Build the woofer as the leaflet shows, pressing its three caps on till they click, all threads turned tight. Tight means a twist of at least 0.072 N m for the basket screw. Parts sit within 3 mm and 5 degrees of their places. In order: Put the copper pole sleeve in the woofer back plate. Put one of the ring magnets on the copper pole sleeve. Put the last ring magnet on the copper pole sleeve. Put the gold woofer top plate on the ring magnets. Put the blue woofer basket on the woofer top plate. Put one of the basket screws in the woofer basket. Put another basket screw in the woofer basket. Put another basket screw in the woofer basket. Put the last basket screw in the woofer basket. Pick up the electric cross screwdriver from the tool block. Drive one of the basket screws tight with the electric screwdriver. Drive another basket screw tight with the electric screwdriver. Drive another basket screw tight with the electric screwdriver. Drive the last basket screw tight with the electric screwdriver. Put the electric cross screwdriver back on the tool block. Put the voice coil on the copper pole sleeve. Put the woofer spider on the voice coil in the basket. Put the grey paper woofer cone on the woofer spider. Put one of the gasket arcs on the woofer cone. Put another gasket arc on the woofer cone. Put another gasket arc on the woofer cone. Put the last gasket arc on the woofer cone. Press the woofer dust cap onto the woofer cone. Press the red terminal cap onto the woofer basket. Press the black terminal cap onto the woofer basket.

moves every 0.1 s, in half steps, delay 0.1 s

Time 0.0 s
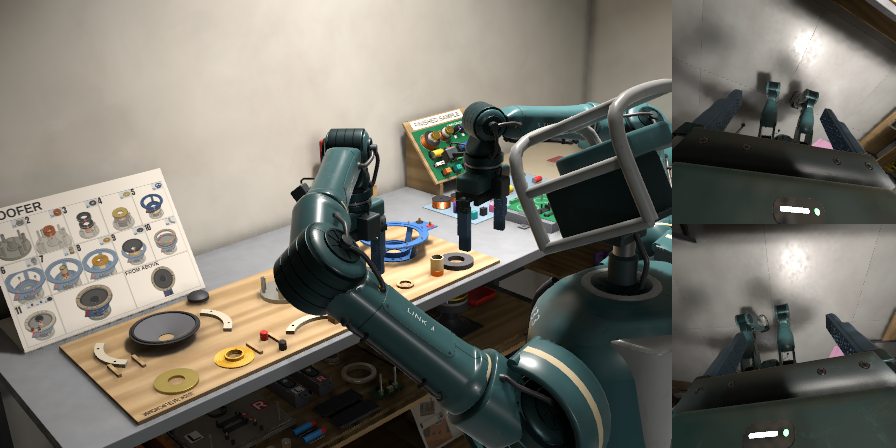C521 R561636586499600500563500577110e634593603 L503630529500600500563500578110e495589456

hold
R500496500 L500496500
R500488500e500488500 L500488500e500488500
R500478500e500476500 L500478500e500476500
R500468500e500466500 L500468500e500466500
R500458500e500460500 L500460500e500462500
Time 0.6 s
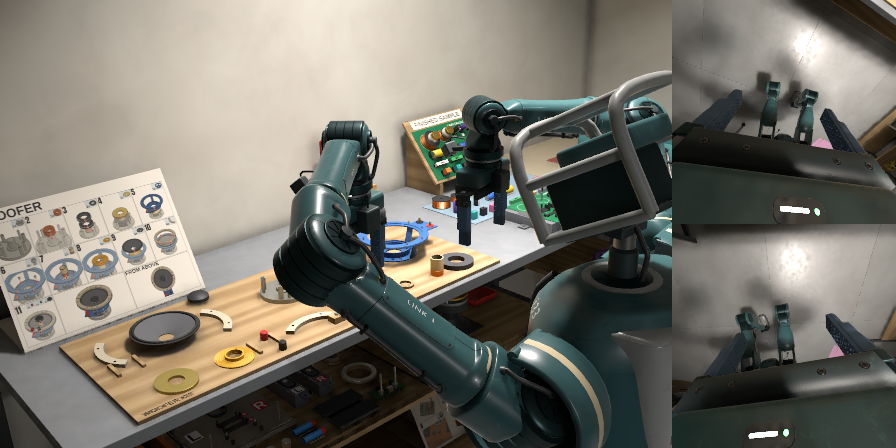C521 R561632586499600500563500577110e634591603 L503626529500600500563500578110e495586456

R500450500e498456499 L500450500e502456501
R500448500e498456499 L500448500e502456501
R500454500e500458500 L500454500e500458500
R500460500e500458500 L500460500e500460500
R500460500e500460500 L500460500e500460500
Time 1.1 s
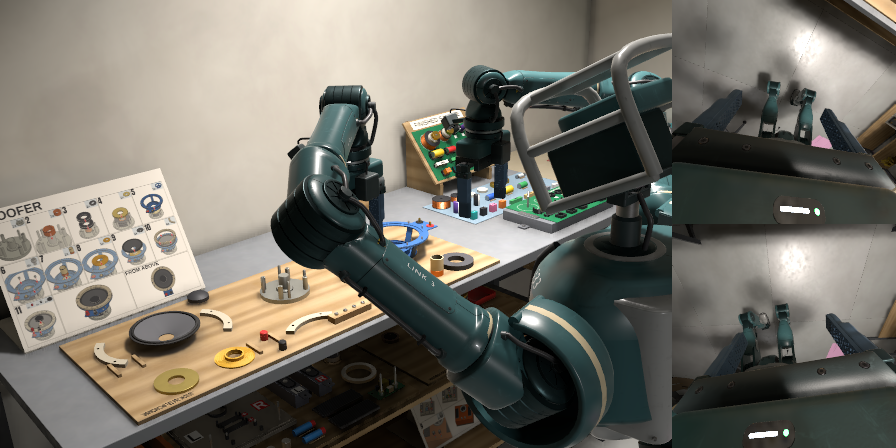C521 R561619586499600500563500577110e634579603 L503613529500600500563500578110e496574456

R500462500e500460500 L500462500e500460500
R500462500e500460500 L500460500e500460500
R500462500e500460500 L500462500e500460500
R500460500e500460500 L500460500e500460500
R500460500e500460500 L500460500e500460500
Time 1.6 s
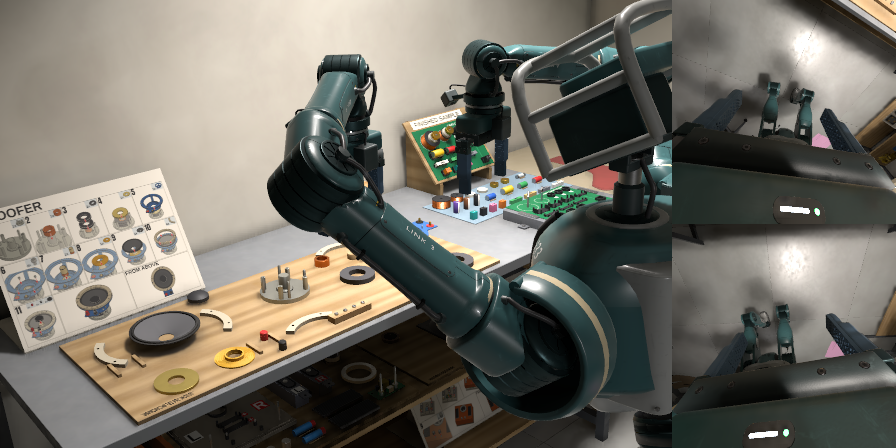C521 R561608586499600500563500577110e634568603 L503602529500600500563500578110e496563456

R500458500e500460500 L500458500e500460500
R500460500e500460500 L500460500e500460500
R500462500e500460500 L500462500e500460500
R500462500e500460500 L500462500e500460500
R500460500e500460500 L500460500e500460500
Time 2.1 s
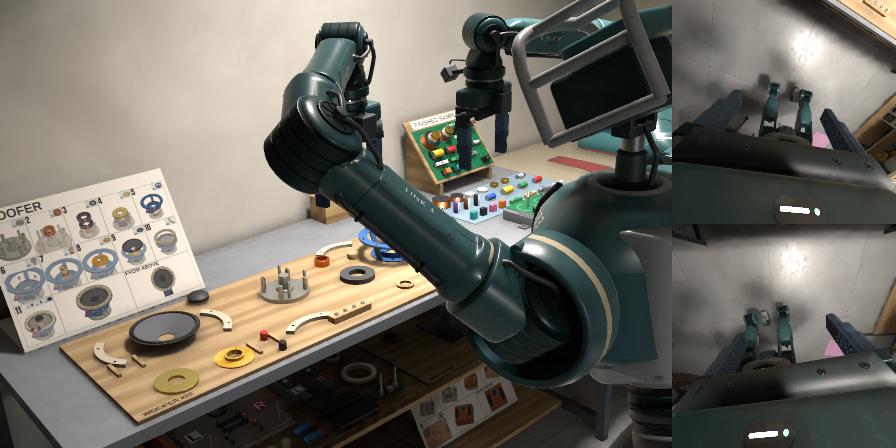C521 R561598586499600500563500577110e634557603 L503592529500600500563500578110e496552456

R500462500e500462500 L500462500e500460500
R500464500e499462502 L500464500e498462499
R500470500e501462503 L500470500e496462499
R500480500e501470503 L500480500e496470499
R500490500 L500490500
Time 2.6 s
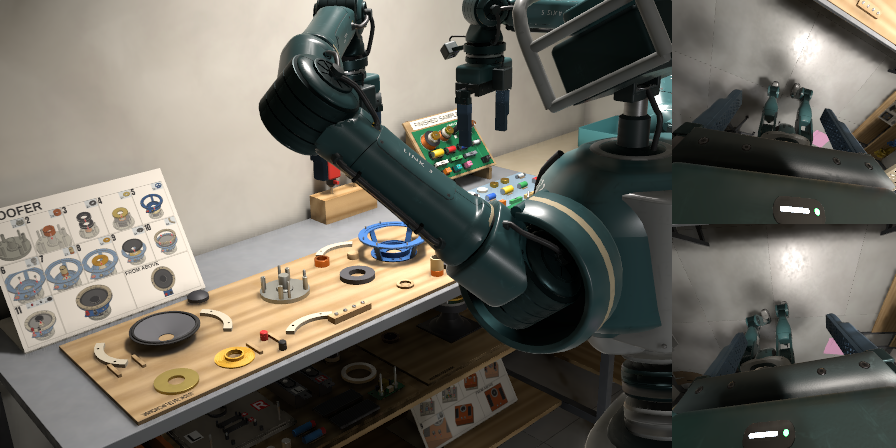C521 R560588586499600500563500577110e634546603 L503581529500600500563500578110e495542456

hold
hold
hold
hold
L500500500
R500500500 B504500499
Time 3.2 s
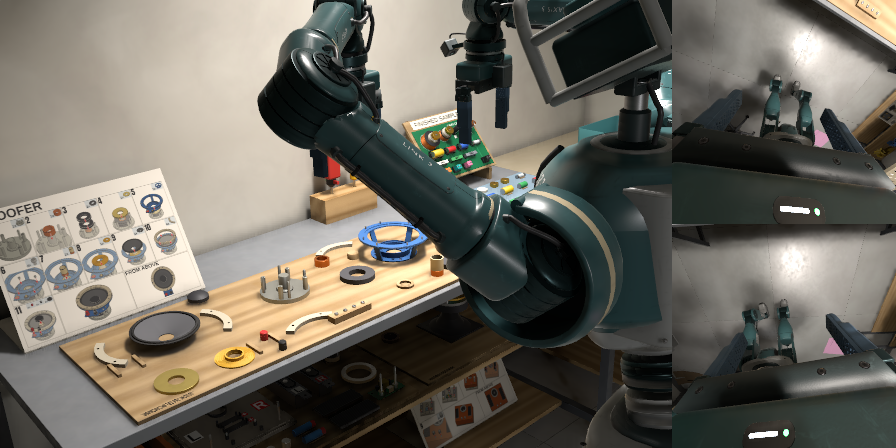C521 R561587586499600500563500577110e634544603 L503581529500600500563500578110e495540456

B513499496
B525498492
B536497489
B545496487
B553496485
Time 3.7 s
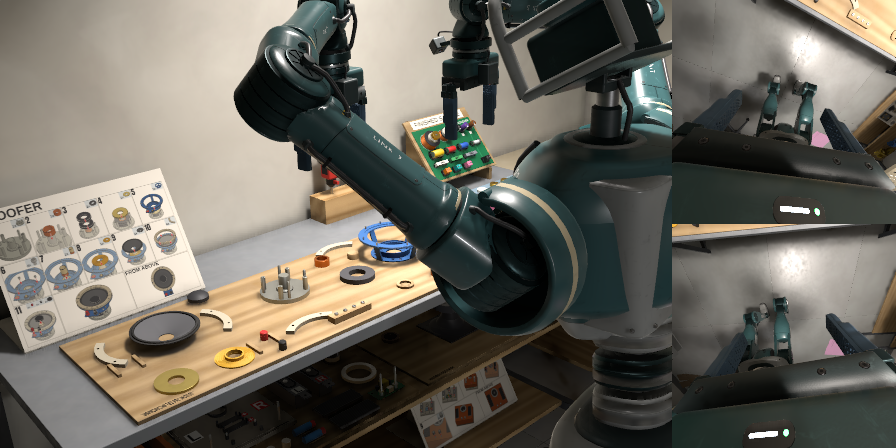C521 R554587595499600500565500576110e629544609 L495581540500600500565500576110e488540465

B558495482
B562494481
B565494480
B565495481
B564495481
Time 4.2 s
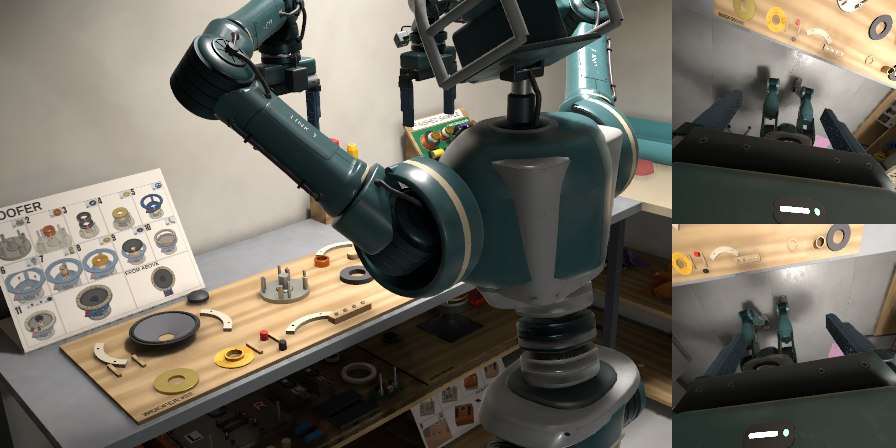C521 R538587623499600500570500571110e614544630 L475581571500600500570500571110e463540496

B560495482
B554495483
B547495485
B539496488
B529498491
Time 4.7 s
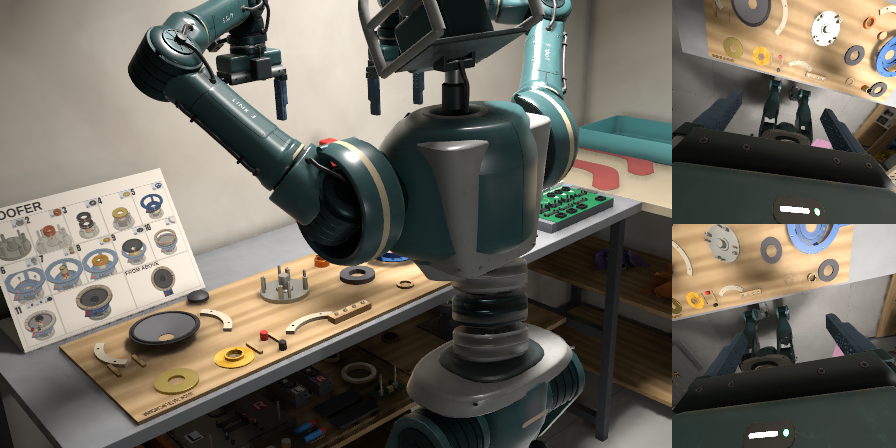C521 R525587648500600500575500566110e601544651 L459581601500600500574500567110e442540528

B519499494
B508500498
hold
hold
hold
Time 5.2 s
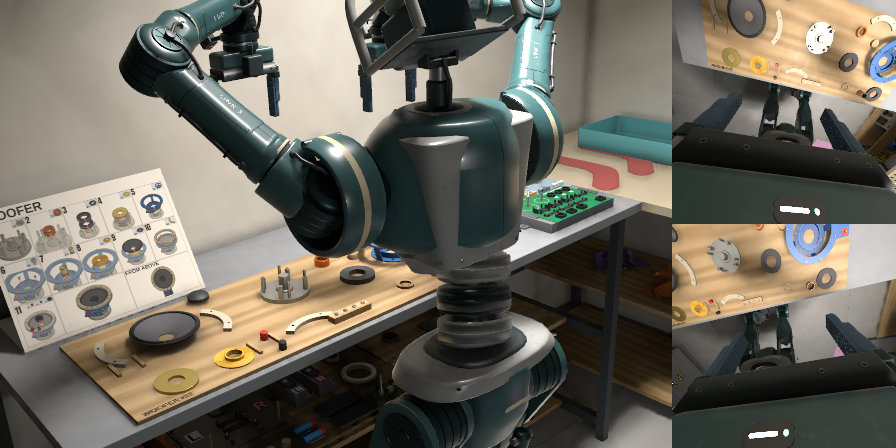C521 R523587653499600500576500565110e598544657 L456581607500600500575500566110e436540537

hold
hold
hold
hold
R494512504500500500460 L494510493500500500486
R487526510500500500460 L486524486
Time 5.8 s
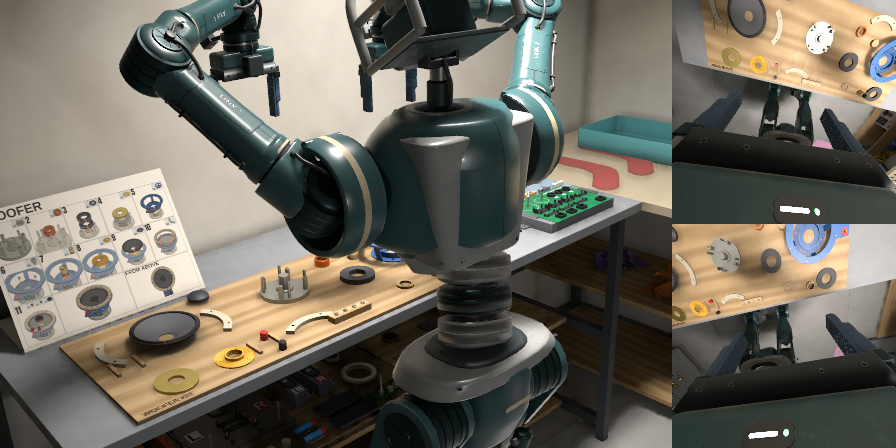C521 R523587653499600500576500565110e598544657 L456581607500600500575500566110e436540537

R475550518500500500460 L474546473
R466572525500500500460 L464566460
R457590532500500500460e463520522 L456584448e463542442
R453600537e454520523 L451592444e466548435
R453604537e449528525 L448594441e467556433
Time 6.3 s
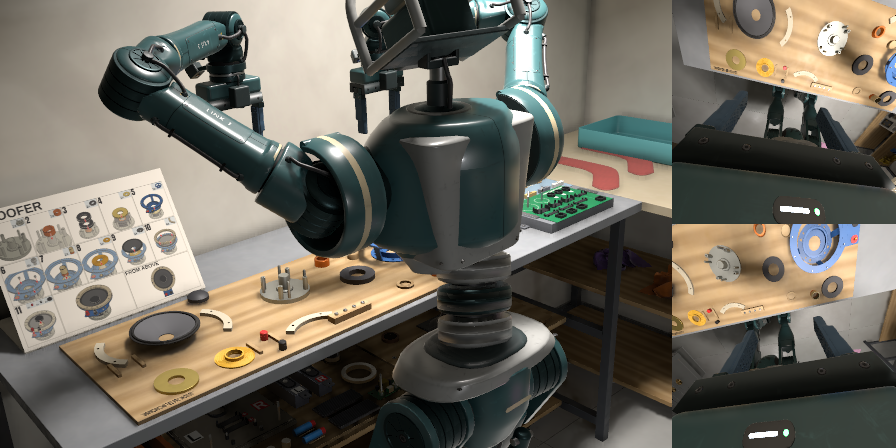C521 R515603659500600500576500565074e591548662 L448595598500600500575500566096e428548527

R450604538e445534525 L448596441e473560433
R450604538e439538523 L450596441e479562434
R449606540500502500500e438542520 L448596441e484564433
R449606540e436548520 L448596441e490564434
R450604538e436552515 L450594441499502502500e496562436
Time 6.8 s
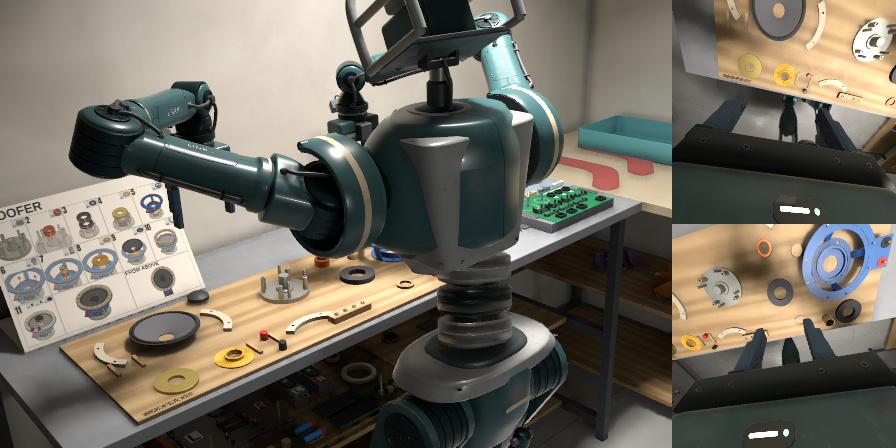C521 R502632669500600500576500565052e575558668 L434622582500600500575500566096e421564508

R452604539e435558511 L450594441e499570437
R451604541e437564507 L450594441500500500500
R449606540e433570501 L454586447
R449604540502500501500 L460574454e512548460
R455594536 L472552467
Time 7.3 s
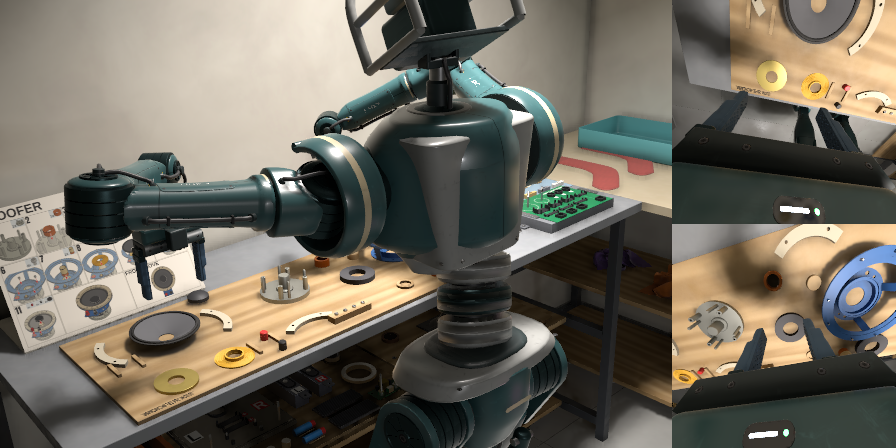C521 R488661680500600499576500565052e557575671 L421648566501600500576499565096e422581492

R461580532 L482532480
R471556523 L492512493
R481532514 L497504497
R491514507
hold
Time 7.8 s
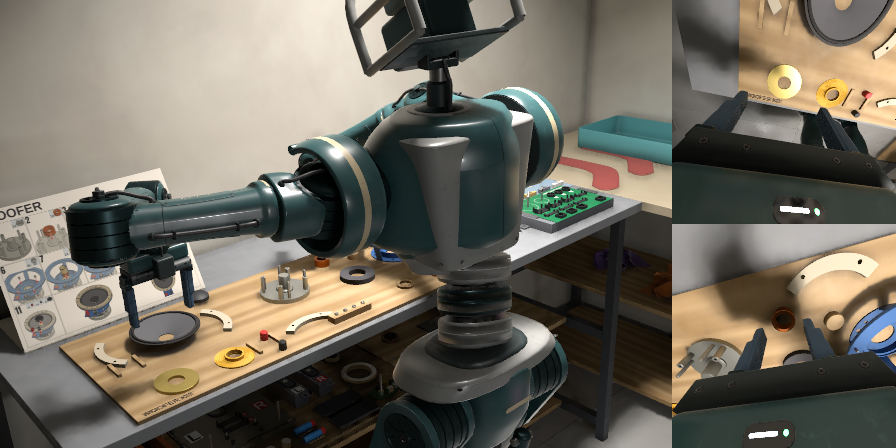C521 R479680686501600500576500565052e544591667 L417656561500600500576500565096e424586488

L502498501
hold
hold
hold
R503508499
R503518497499500502500
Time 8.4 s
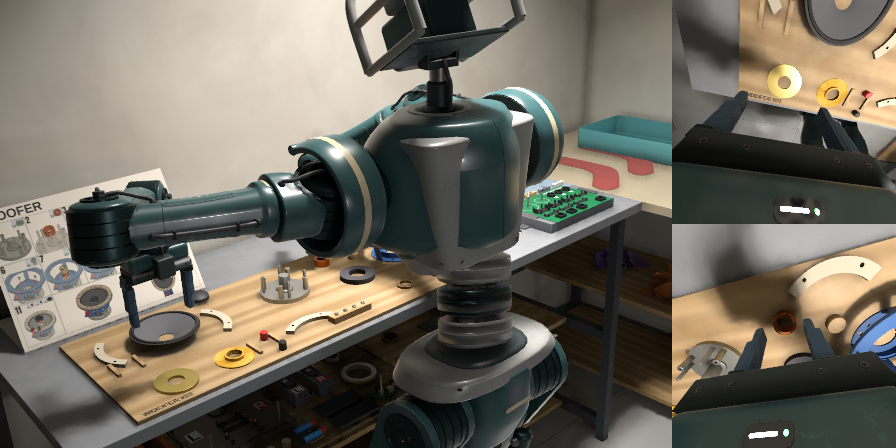C521 R479680687500600500576500565052e544592667 L417656561500600500576500565096e424586488

R503530497e506528502
R501536498
R502532501
R500520500
R500510500
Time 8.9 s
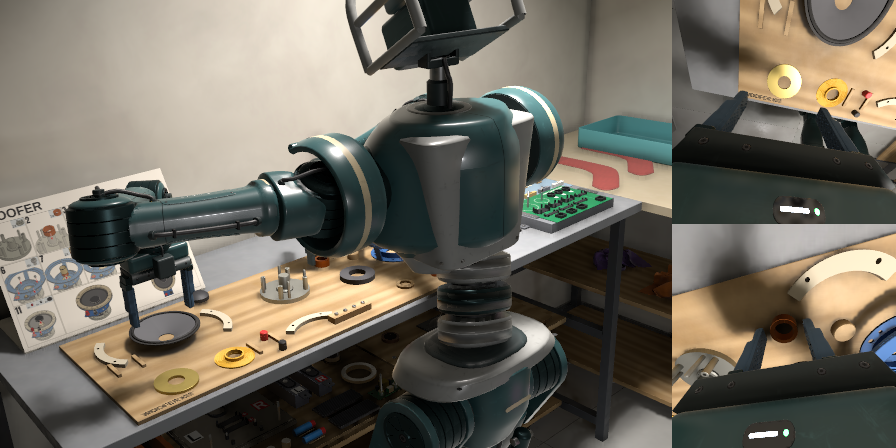C521 R480688686499600499576501565052e544597667 L417656561500600500576500565096e424586488

L500500500
hold
R500500500500500500460
R500500500500500500460
R500500500500500500460
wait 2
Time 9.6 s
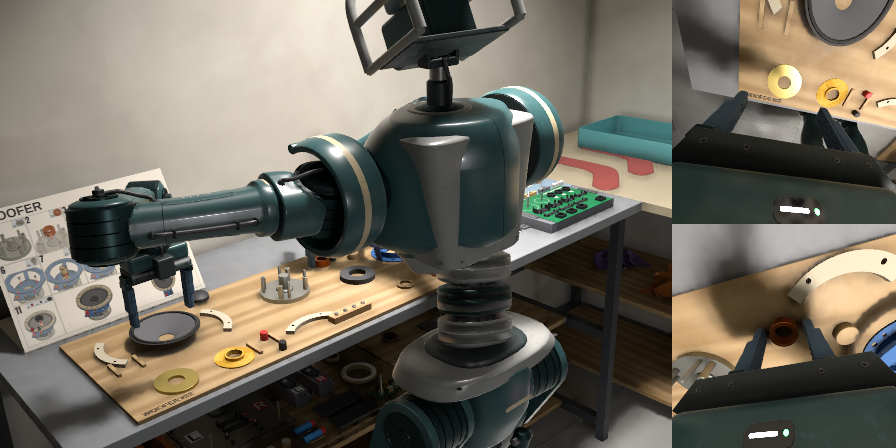C521 R480689686499600500576501565047e544598667 L417656561500600500576500565096e424586488

R500500500500500500460
R500500500500500500490
R500500500500500500490
R500500500500500500490
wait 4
R500486500
R499472497
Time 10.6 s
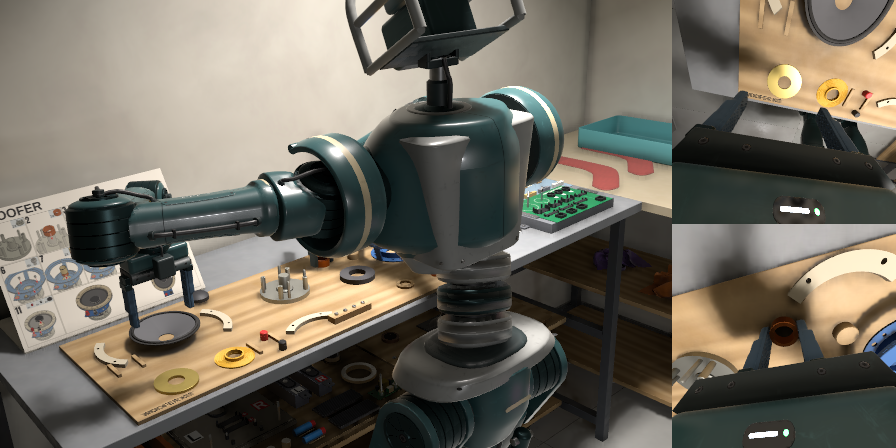C521 R480689686499600500576501565036e544598667 L417656561500600500576500565096e424586488

R490452483
R479438461
R466438435
R453448412
R445460400501498498500
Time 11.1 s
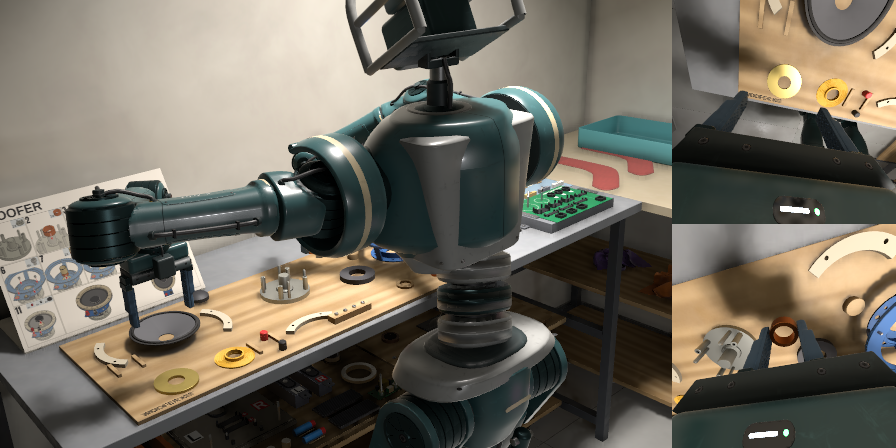C521 R474675675499600500576501565036e544589667 L417656561500600500576500565096e424586488

R446472399
R450490405e448488464
R458508421
R473520450500500500500
R487524478
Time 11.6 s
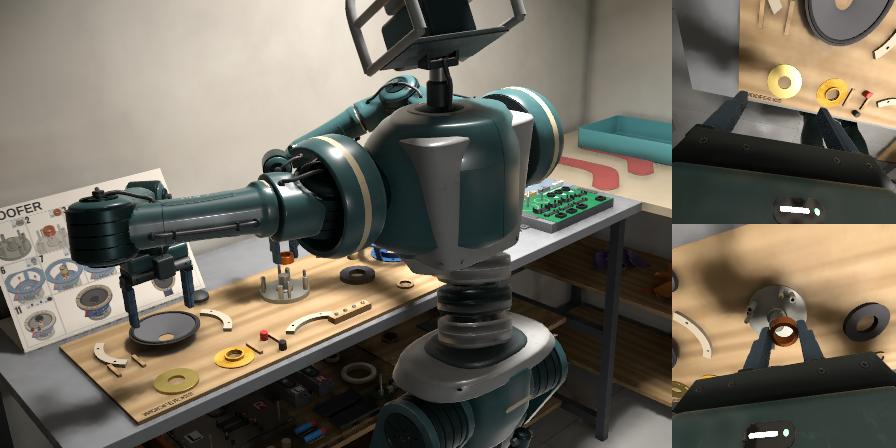C521 R461672651500600500576500565036e531585659 L417656561500600500576500565096e424586488

R497516492
hold
hold
R500510500
R500518500499500502500
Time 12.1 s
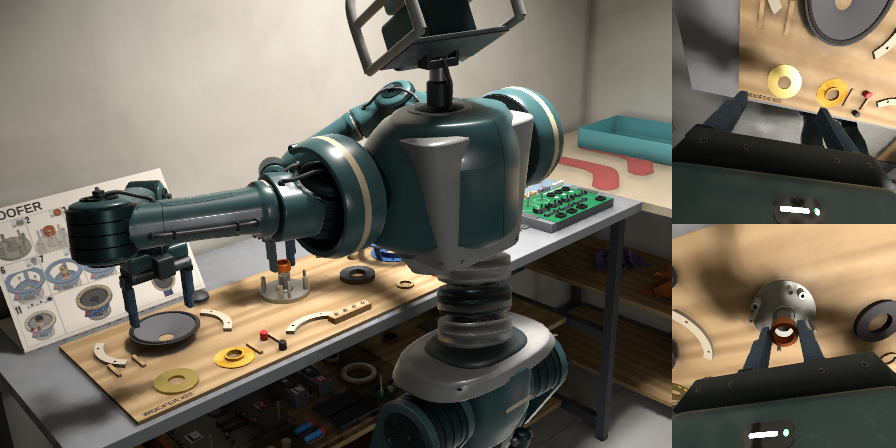C521 R460675649500600500576500565036e529588657 L417656561500600500576500565096e424586488

R501522498
R500522500
R500526500
R500532500
R500530500
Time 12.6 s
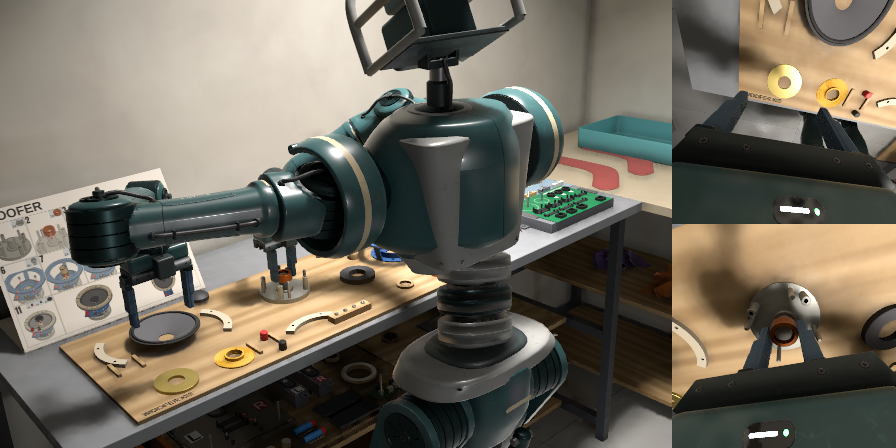C521 R460682649499600500576501565036e528591657 L417656561500600500576500565096e424586488

R500522500
R500512500
hold
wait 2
R500502500500500500510
R500502500500500500508
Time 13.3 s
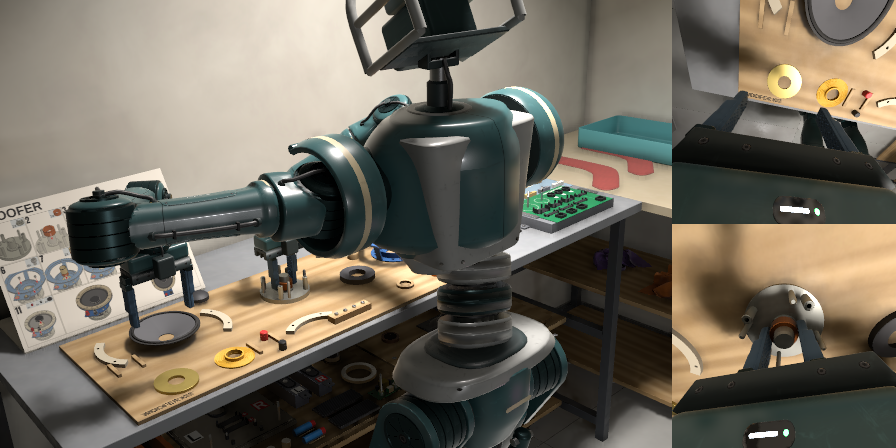C521 R460685649499600499576501565036e528595656 L417656561500600500576500565096e424586488

hold
hold
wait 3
R500500500
R500494500
R500482500
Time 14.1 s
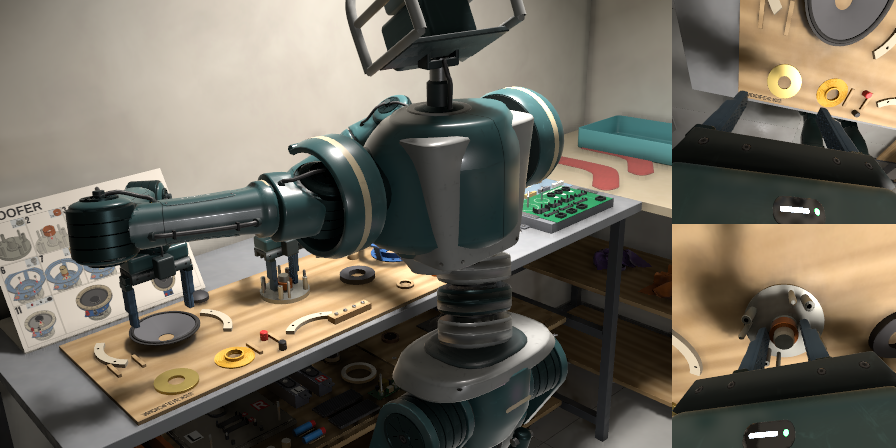C521 R460686649499600499576501565044e528595656 L417656561500600500576500565096e424586488

R500462500
R502444501
R517442507500504500540
R543452515500508500540
R571470528500512500540e558456538
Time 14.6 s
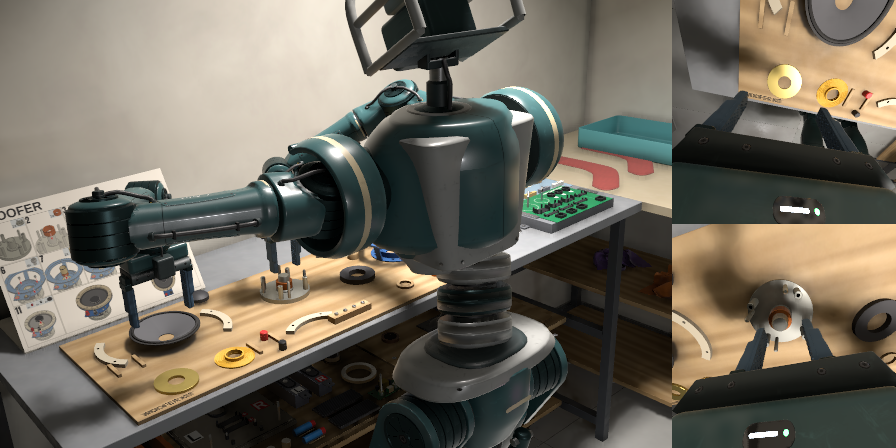C521 R463674650499600500577501564053e531588658 L417656561500600500576500565096e424586488

R595486538500518500538e577460544
R608502543499522497500e588474544
R610516544499522497500
R603530539501520498500e587514535
R588538533501516498500e581526528
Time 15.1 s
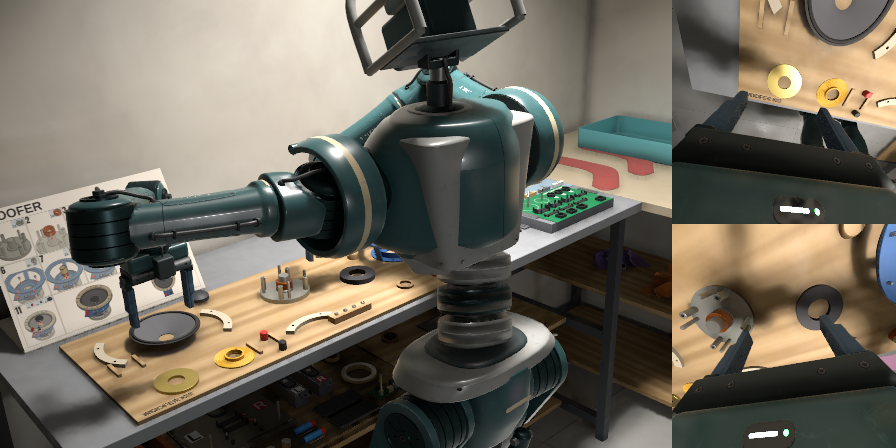C521 R487672660499600500586501551094e552579670 L417656561500600500576500565096e424586488

R561538525498510499500e557536519
R532532513e530536510
R513522505501502498500
R504510501
hold
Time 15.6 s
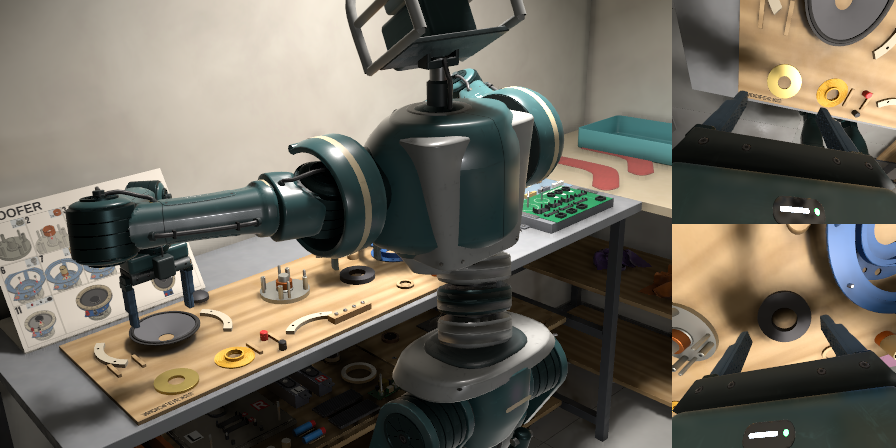C521 R501681665500600500590500543096e565586674 L417656561500600500576500565096e424586488

hold
R499508502
R500516504499500502500
R501528503
R501534503499500502500
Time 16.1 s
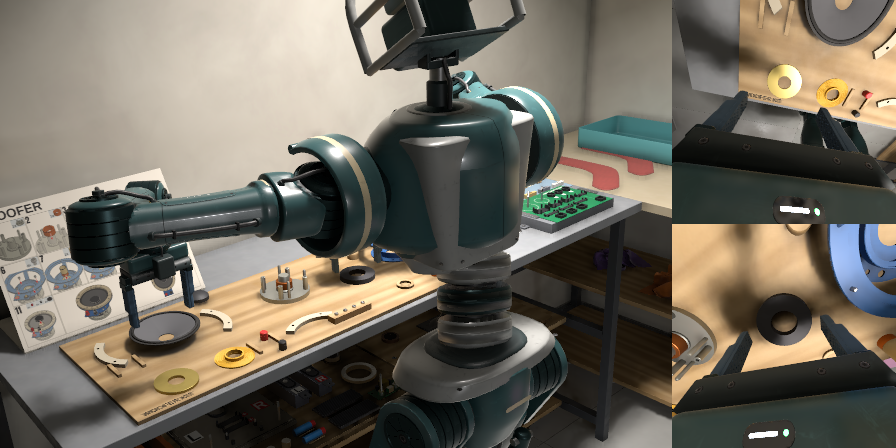C521 R501683666499600500590501543096e565587674 L417656561500600500576500565096e424586488

R499530502
R497518501
R498508499
R501502498
hold
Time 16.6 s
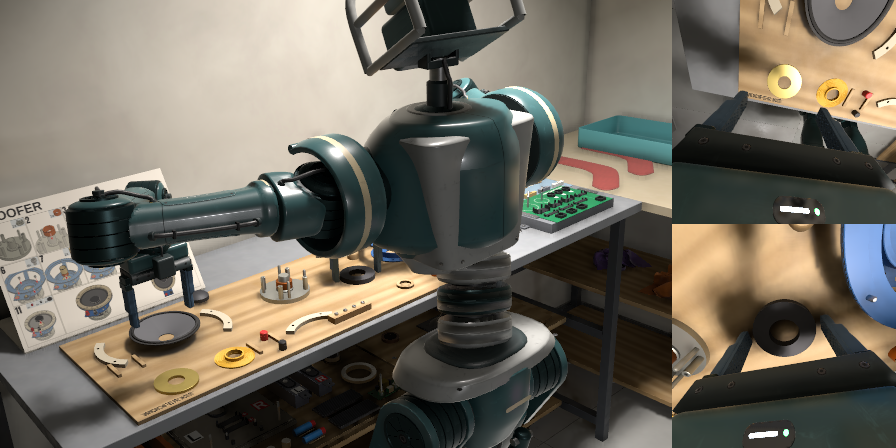C521 R501689666499600500590501543096e564591674 L417656561500600500576500565096e424586488

R500500500500500500460
R500500500500500500460
R500502500500500500460
R500502500500500500460
R500502500500500500490
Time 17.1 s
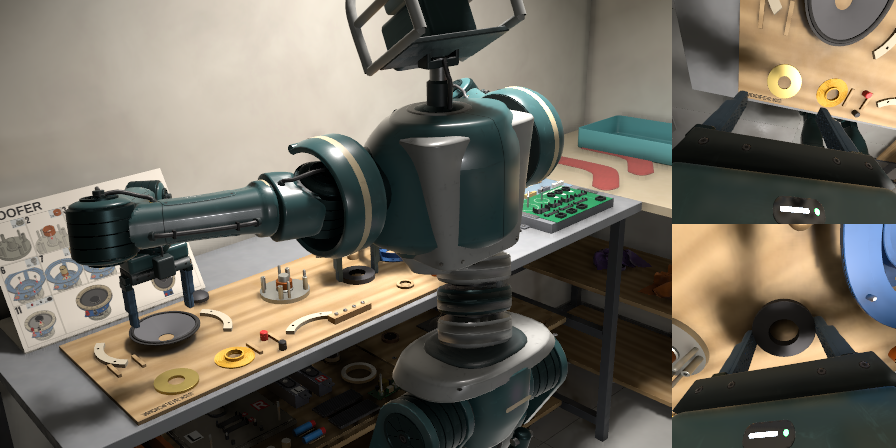C521 R501689666499600500590501543079e564591674 L417656561500600500576500565096e424586488

R500502500500500500490
R500502500500500500490
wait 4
R500488500
R496472499
R478448491500496500500
R455434482500492500500
R428438471500486500500
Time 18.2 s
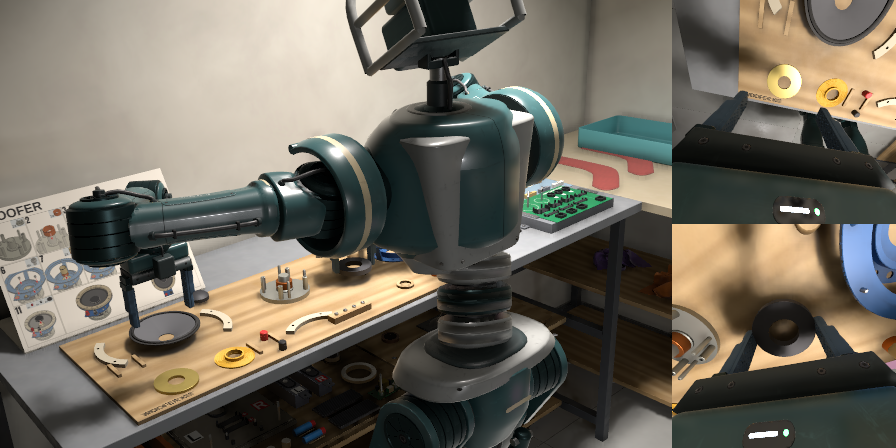C521 R498681665499600500589501545079e564589674 L417656561500600500576500565096e424586488

R403446461500480500500e422480475
R390460456502478501500e406488465
R387472455502478501500
R397490457500482500500
R412506462499486502500
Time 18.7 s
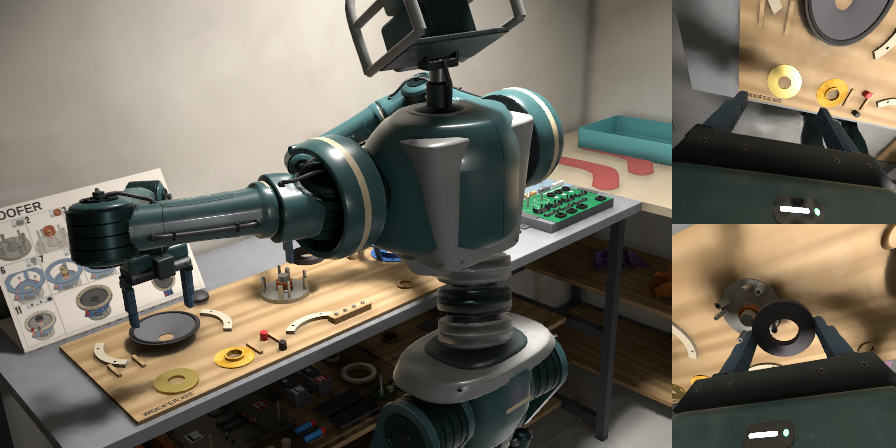C521 R471670653499600500579501561079e543585666 L417656561500600500576500565096e424586488

R444520478501490503500
R474524490
R492514499
R499504502
hold
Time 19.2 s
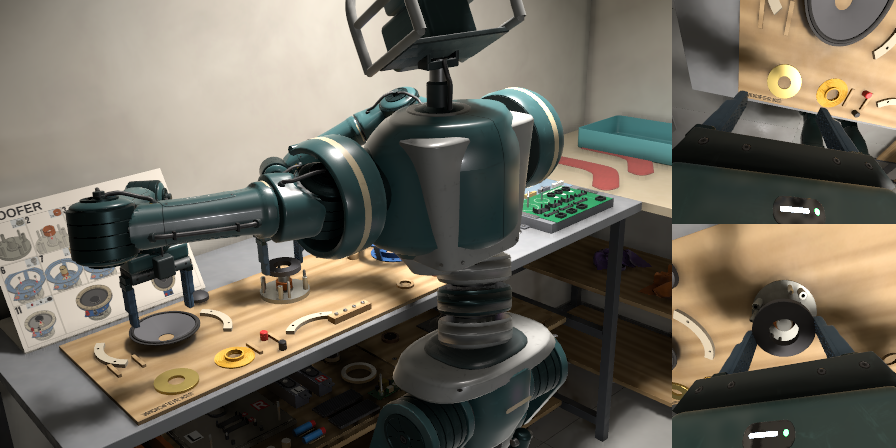C521 R460674649499600500576501565079e531591659 L417656561500600500576500565096e424586488

hold
R500510500
R500522500
R501524498
R500522500
R500528500
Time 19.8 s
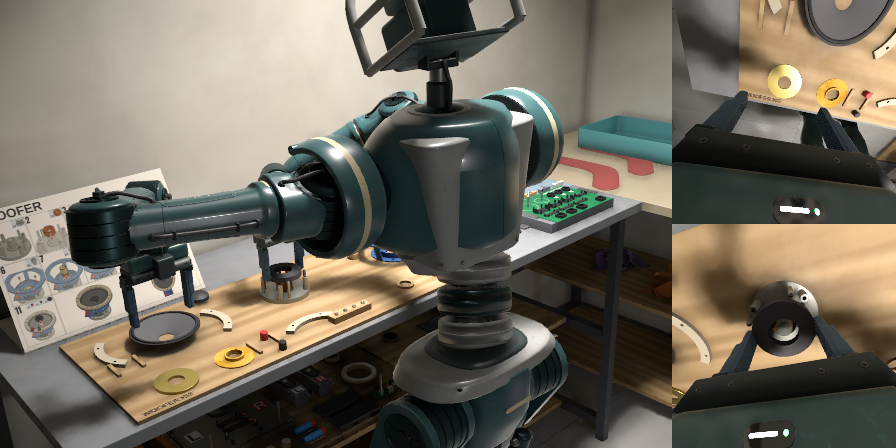C521 R460678649499600500576501565079e530594658 L417656561500600500576500565096e424586488

R500534500
R500530500
R500524500
R500512500
hold
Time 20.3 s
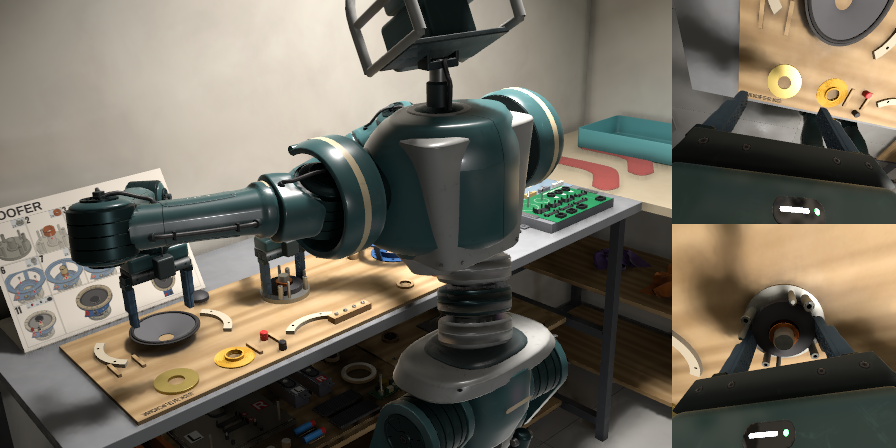C521 R460686649499600500576501565079e529599657 L417656561500600500576500565096e424586488

hold
R500504500498500499510
hold
R500502500500500500500
hold
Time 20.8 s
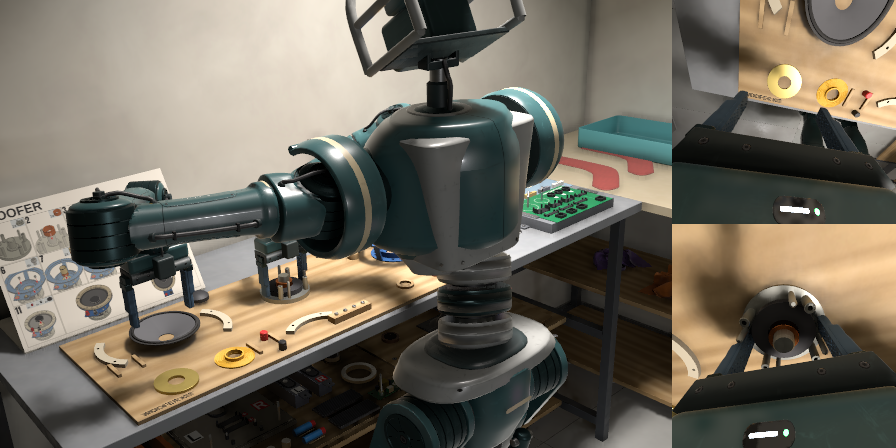C521 R460687649499600499576501565089e529599657 L417656561500600500576500565096e424586488

R500496500
R500488500
R500474500
R500454500
R504442500500500500507
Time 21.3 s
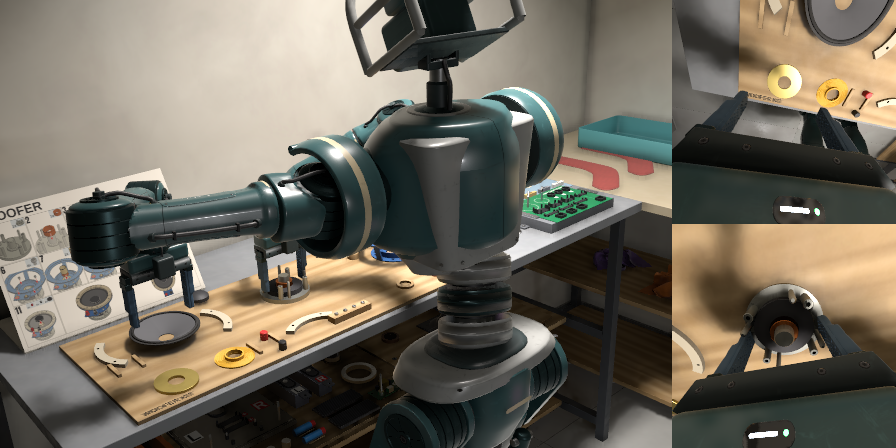C521 R460683649499600500576501565089e530597657 L417656561500600500576500565096e424586488

R519444506500502500500
R542456513500504500500e538456528
R571462522498510499500
R597466528498518499500
R610474531500524500500
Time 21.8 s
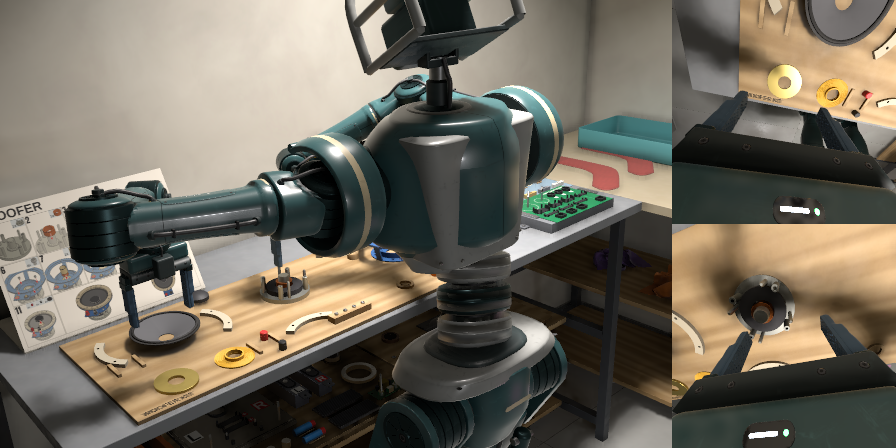C521 R472670652498600499580502561096e539586664 L417656561500600500576500565096e424586488

R616478533501528498500
R618484534499528497500
R616488533499528497500e608480520
R618494534499530497500e614482511
R618496534499530497500e617494504
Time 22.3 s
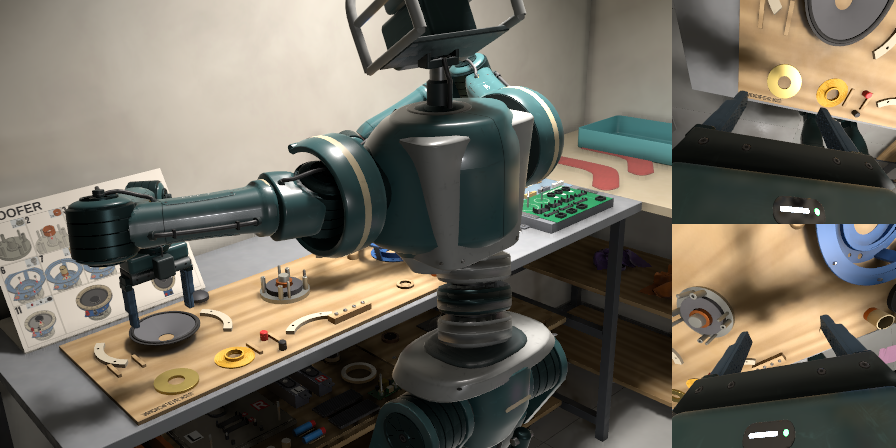C521 R503665662499600500592501538096e569578674 L417656561500600500576500565096e424586488

R618500532499530497500e626516497
R618504532499530497500e628528487
R614512533500528500500e624538474
R616518533500528500500e625542462
R614528533499528497500
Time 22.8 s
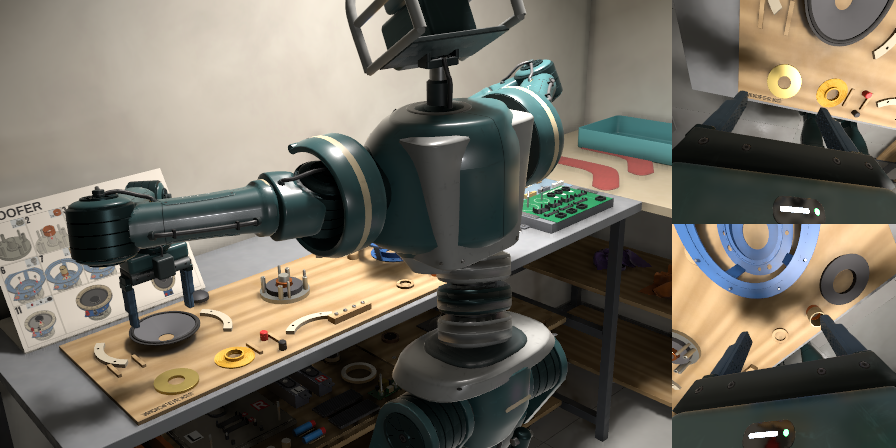C521 R535666671499600500599501511096e603583671 L417656561500600500576500565096e424586488

R606538532501526498500
R585550525501520498500
R564558519501512498500
R536548512501506498500
R516534504
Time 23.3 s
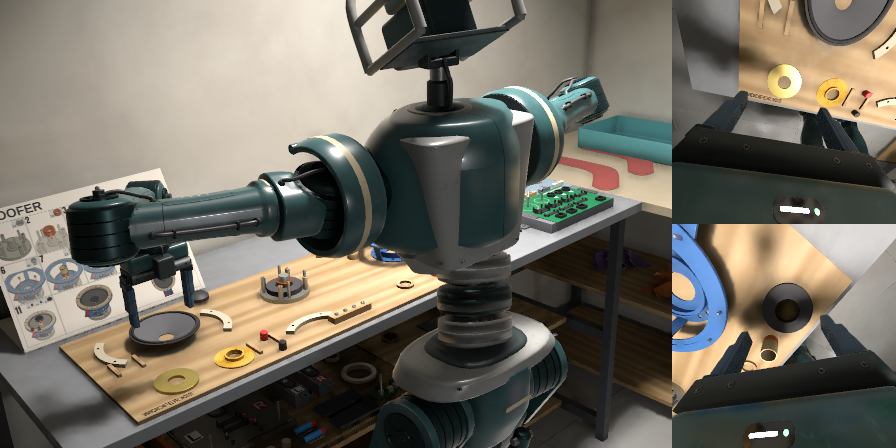C521 R559678679500600500600500493096e625591661 L417656561500600500576500565096e424586488

R502516501
R500504500
hold
hold
R499506504
R500516506e497510501 Le499500502
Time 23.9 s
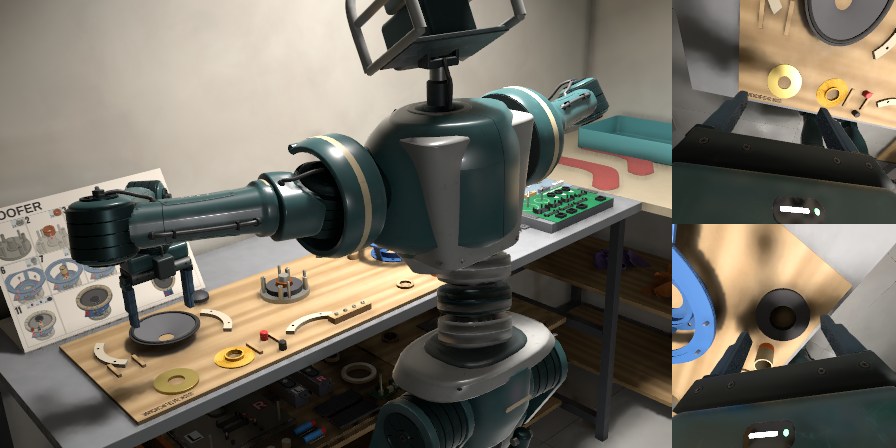C521 R560681679500600500600500492096e625591661 L417656561500600500576500565096e424586488

R501526507499500502500e497514501
R503534508
R500528504
R499518502
R500508500
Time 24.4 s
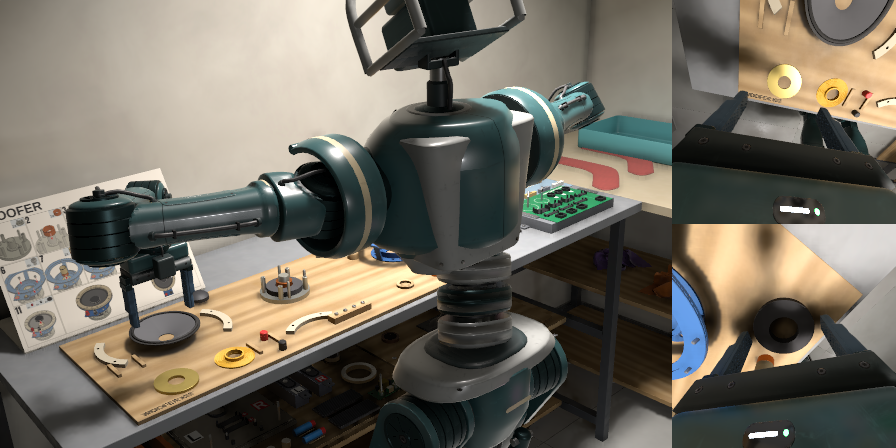C521 R560688680499600500600500493096e623594662 L417656561500600500576500565096e424586488

hold
hold
R500500500502500501460
R500500500502500501460
R500502500500500500460
